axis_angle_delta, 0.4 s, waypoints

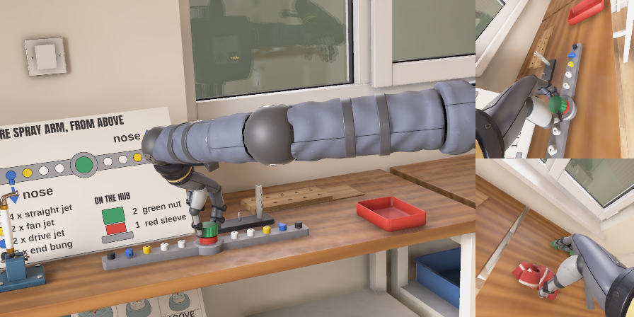R 558 -155 1052, 0 0 -100, 100 0 0, 96, tips 15 -12 123, 21 106 124, 4 106 125, -13 107 122, -28 104 102. L 479 620 849, 1 0 -100, -72 70 -1, 33, tips 14 -23 124, 24 -70 125, 6 -70 125, -10 -43 56, -22 -42 51. Base. Camera -806 761 1314, 96 -16 -24, -18 -98 -6

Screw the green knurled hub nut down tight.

right position: 0.1 0.1 -0.1; rotation: -0.28 0.95 -0.11 0.1
left position: -0.1 -0.1 0.1; rotation: -0.06 0.16 0.99 3.1; gripper: 4.0; thumb: 0.0 0.4 0.0; index: 0.0 -0.5 0.0; middle: 0.0 -0.5 0.0; ring: 0.0 0.0 0.0; little: 0.0 0.0 0.0
base: 0.0 0.0 0.0
